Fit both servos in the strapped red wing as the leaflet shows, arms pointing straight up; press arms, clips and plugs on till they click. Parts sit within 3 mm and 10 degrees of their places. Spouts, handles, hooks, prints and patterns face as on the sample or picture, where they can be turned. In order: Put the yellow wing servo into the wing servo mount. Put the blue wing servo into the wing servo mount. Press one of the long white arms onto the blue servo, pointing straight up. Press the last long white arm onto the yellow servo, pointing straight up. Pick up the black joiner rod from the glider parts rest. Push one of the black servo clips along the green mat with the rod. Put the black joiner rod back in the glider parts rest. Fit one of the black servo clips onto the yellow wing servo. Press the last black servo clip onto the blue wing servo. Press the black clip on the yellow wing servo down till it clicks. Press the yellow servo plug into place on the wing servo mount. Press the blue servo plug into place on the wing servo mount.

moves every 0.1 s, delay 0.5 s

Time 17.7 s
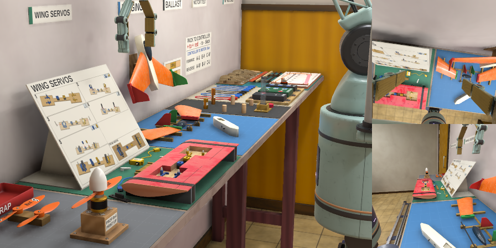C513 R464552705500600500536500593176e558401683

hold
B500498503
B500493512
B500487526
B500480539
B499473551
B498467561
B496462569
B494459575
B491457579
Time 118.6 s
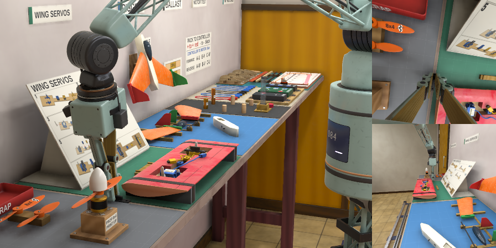C513 R455621581506599516535483592006e527470624

R500496500
R500491500
R500479500
R501469501499500501500
R504456503498500501500
R509450507497500500500
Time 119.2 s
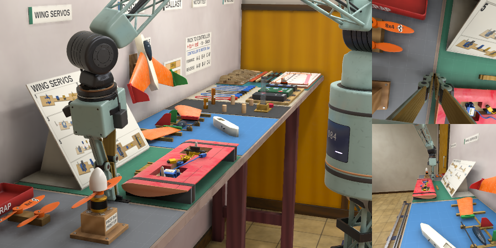C513 R455621581506598516535483592004e527470624

R516450514497500500500
R523456520497500500500
R532467527497500500500
R538478533497500500500
R542494536496500500500
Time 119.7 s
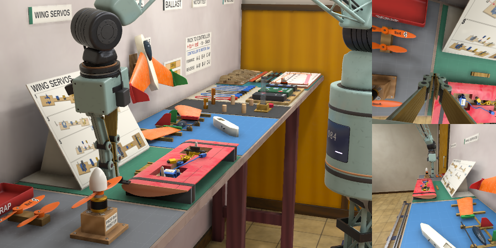C513 R456607581504599514536486592004e531460627

R541506536497500499500
R536522531497500499500
R528532524498500499500
R519537516498500499500
R511535509
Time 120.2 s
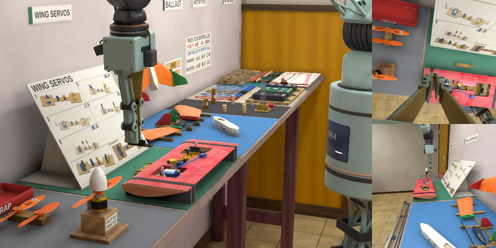C513 R471589594500600506536494593004e544433639

R505526505
R501516501499500500500
R500507501
R500503500
hold
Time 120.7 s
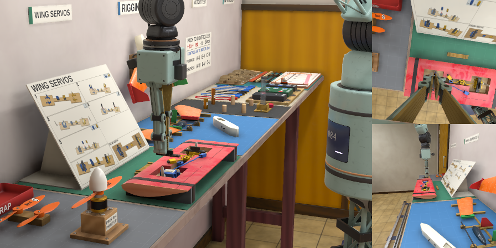C513 R486602606500600501535500593004e549425646

hold
hold
hold
R500501501
R499502501501500500500
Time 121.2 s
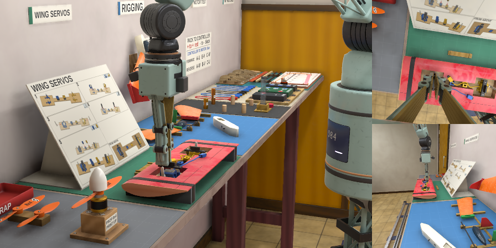C513 R486608607500600499535501593004e545429645

R499503501
R500504500
R500504500
R500505500
R500506500
R500507500
R500509501
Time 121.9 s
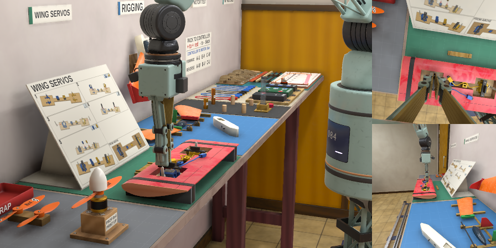C513 R486609607500600500535500594004e545429645

R500512501
R500514501
R500514500
R500514500
hold
